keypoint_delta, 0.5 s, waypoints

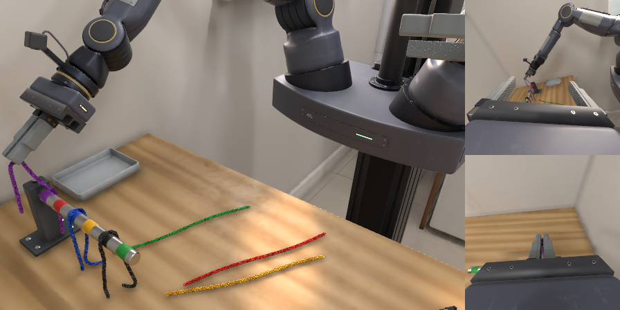R -322 304 501, -53 53 -66, -78 0 63, 4. L 213 127 464, -88 7 47, 45 44 78, 110. Camera 1313, 0 52 85, 100 0 0

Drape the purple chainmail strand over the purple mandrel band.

R500555501497499502504499496 L500500500
